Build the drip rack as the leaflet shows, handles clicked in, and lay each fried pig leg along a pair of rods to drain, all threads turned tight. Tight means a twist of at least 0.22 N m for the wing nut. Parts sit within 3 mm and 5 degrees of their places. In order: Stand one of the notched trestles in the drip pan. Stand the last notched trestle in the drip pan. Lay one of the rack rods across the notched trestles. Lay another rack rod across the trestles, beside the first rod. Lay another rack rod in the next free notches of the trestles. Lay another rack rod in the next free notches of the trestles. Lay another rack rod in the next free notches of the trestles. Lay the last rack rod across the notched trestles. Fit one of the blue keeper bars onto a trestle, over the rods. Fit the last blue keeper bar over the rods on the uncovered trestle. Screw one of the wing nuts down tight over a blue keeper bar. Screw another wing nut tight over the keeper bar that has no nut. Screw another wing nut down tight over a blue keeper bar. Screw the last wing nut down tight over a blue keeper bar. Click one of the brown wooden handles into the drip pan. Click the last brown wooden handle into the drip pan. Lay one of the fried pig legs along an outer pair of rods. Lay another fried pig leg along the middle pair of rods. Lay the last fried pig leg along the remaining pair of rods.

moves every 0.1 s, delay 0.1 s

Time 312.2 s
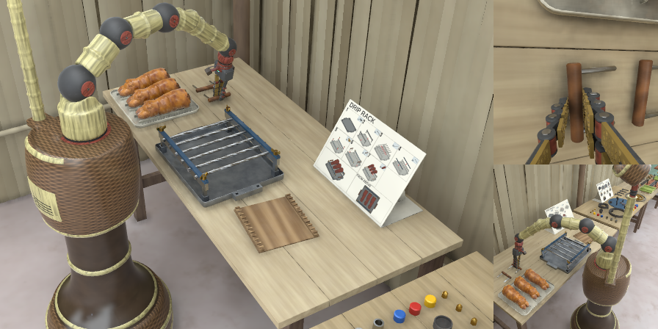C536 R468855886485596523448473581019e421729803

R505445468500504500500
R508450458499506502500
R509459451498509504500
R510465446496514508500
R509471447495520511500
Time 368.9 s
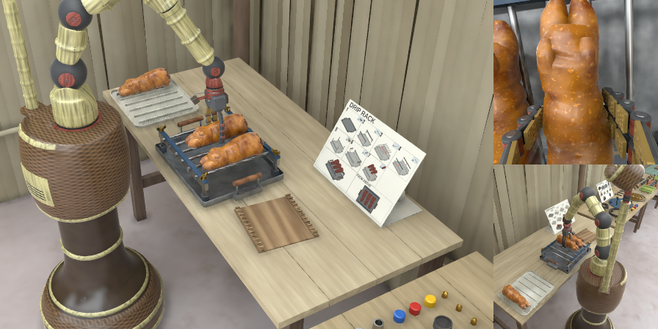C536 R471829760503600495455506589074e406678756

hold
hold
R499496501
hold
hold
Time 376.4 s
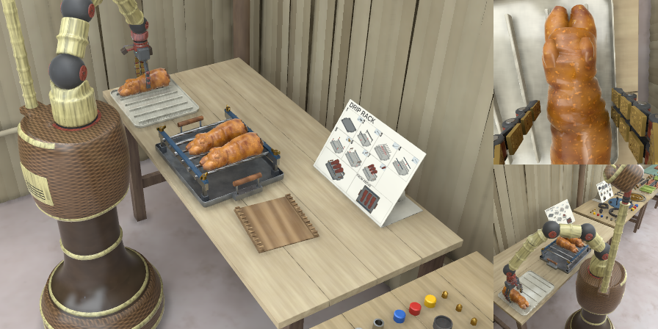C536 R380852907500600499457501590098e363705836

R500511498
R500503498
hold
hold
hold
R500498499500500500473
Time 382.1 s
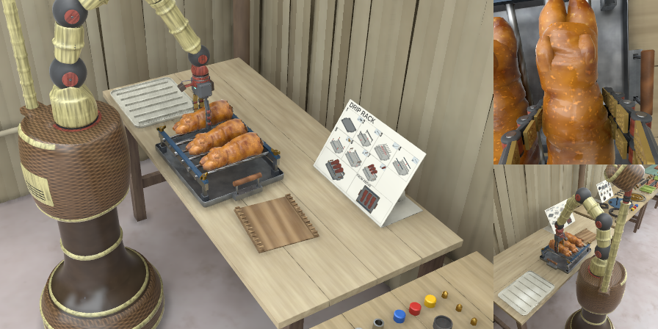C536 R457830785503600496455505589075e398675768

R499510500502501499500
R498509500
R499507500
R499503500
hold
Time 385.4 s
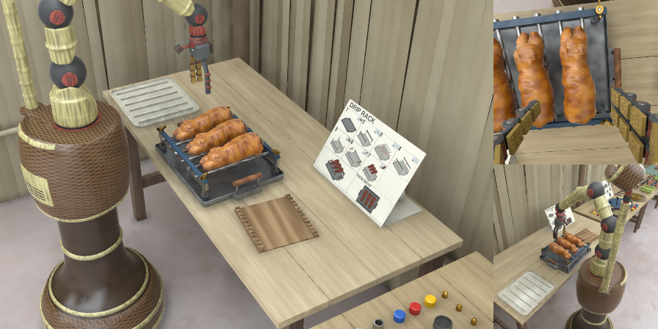C536 R457790786504600498456503590098e375658759

hold
hold
hold
hold
hold
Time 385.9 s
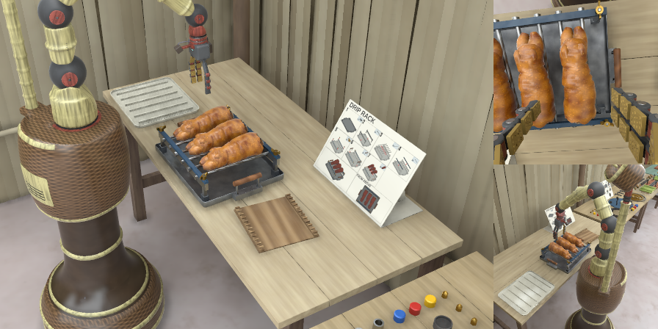C536 R456790786504600498456503590098e375658759

hold
hold
hold
hold
hold
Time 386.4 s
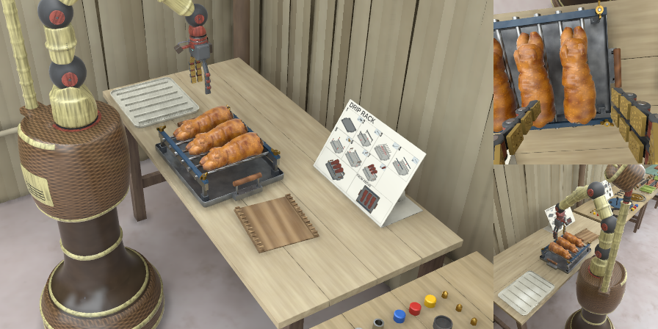C536 R456790786504600498456503590098e375658759

done
